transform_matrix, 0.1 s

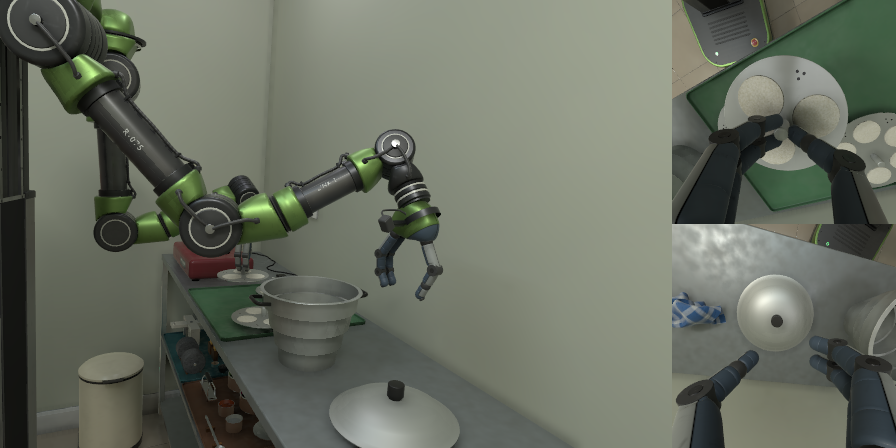R 663 -319 264, -5 8 -100, -48 87 9, 55, tips 0 -37 146, 12 36 147, -12 36 147. L 430 313 147, -3 -7 -100, 31 95 -8, 4, tips 0 12 144, 12 -10 146, -12 -8 146. Base. Camera 318 -1033 464, 28 95 -13, 96 -27 7
right matrix: -0.876 -0.479 -0.047 0.663 -0.482 0.873 0.076 -0.319 0.005 0.089 -0.996 0.264; gripper: 0.055; thumb: 0.000 -0.037 0.146; index: 0.012 0.036 0.147; middle: -0.012 0.036 0.147
left matrix: -0.950 0.311 -0.029 0.430 0.312 0.947 -0.071 0.313 0.005 -0.077 -0.997 0.147; gripper: 0.004; thumb: 0.000 0.012 0.144; index: 0.012 -0.010 0.146; middle: -0.012 -0.008 0.146
base: 0.000 0.000 0.000

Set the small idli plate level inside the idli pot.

right matrix: -0.876 -0.479 -0.046 0.663 -0.482 0.873 0.075 -0.319 0.004 0.088 -0.996 0.264; index: 0.012 0.036 0.146; middle: -0.012 0.036 0.146
left matrix: -0.881 0.471 -0.040 0.454 0.473 0.878 -0.074 0.254 0.000 -0.084 -0.996 0.182; gripper: 0.000; thumb: 0.000 0.003 0.141; index: 0.012 -0.002 0.143; middle: -0.012 -0.003 0.144
